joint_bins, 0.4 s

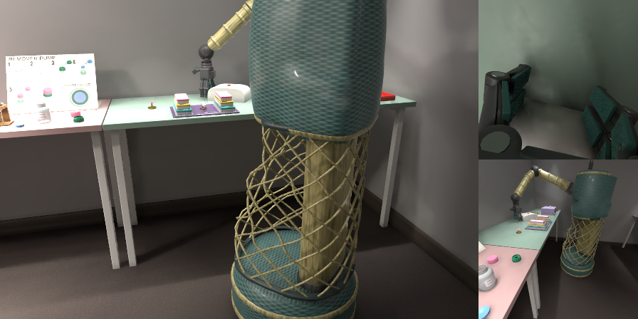R joints 122 42 26 98 -67 -49 19, 758 -378 826, 1 -1 -100, 26 -97 1, 80. Torso joints 630. Base. Camera -579 1273 1233, 53 -77 -36, -83 -56 -1

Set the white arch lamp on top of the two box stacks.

149 142 105 153 118 137 165 181 127 128 128 128
